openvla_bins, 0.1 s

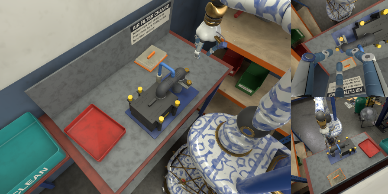R 239 -190 764, 2 52 86, -99 -12 10, 39, tips 0 -28 146, 24 13 147, -24 13 147. Base. Camera 1725, 1 -53 -85

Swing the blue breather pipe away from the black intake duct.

121 127 130 128 145 154 71 128 128 128 128 128 128 128 128 128 128 128 128
